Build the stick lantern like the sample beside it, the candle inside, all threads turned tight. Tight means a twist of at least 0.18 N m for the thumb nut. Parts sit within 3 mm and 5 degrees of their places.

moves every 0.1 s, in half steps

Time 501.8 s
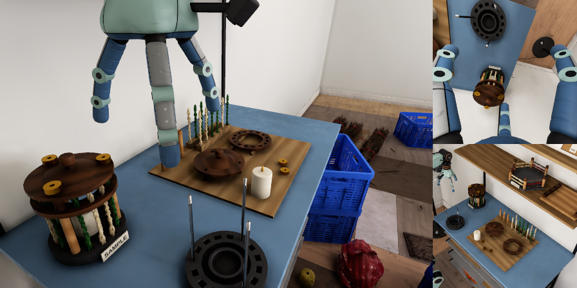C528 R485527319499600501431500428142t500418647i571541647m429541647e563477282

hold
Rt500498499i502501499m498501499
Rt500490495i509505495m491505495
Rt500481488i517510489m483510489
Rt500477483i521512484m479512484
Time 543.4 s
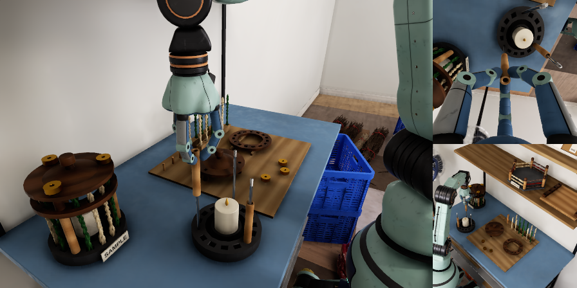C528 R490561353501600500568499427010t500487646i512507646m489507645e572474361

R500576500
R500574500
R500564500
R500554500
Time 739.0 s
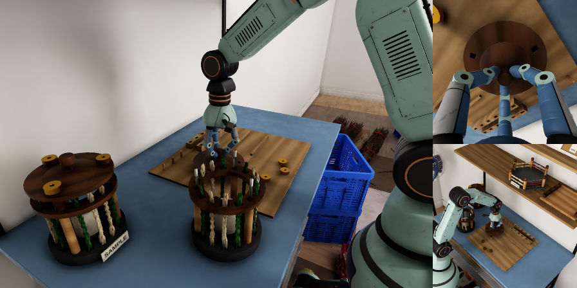C528 R501593418499600500403499524019t500484646i515508646m484510646e561481378

R500480500
R500458500
R500436498
R500418496500502500500
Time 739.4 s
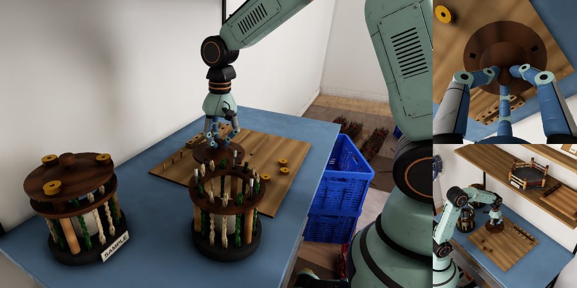C528 R501583418499600500403499525019t500484646i515508646m484510646e564479376

R502406486500504500500
R503406474500508500500
R503412458500514500500
R504420446500518498500
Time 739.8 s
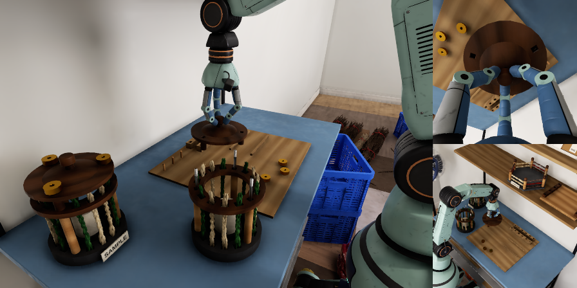C528 R501562411498600501405498533019t500484646i515508646m484510646e573474369

R506428434500520498500
R506438424500522500500
R505446416498526500500
R507454412498528500500
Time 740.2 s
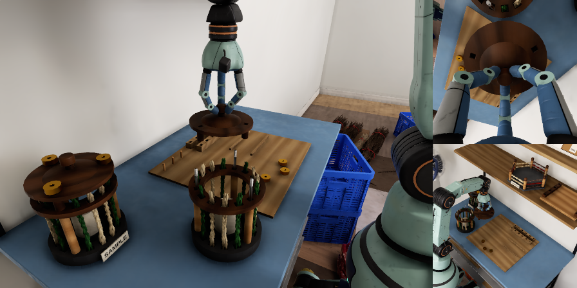C528 R503549393499600501413498549019t500484646i515508646m484510646e582471363

R507464408498530498500
R507476406498530498500m524484483
R507488402498530500500
R509496402498530500500
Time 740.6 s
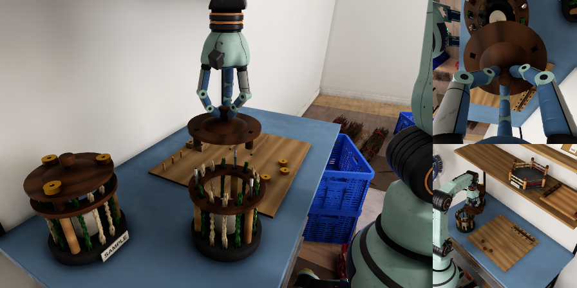C528 R504545372499600501426498568019t500484646i515508646m484509646e589470361

R509502410498528500500
R506504424498524500500
R502506444498518498500
R501504466498512500500
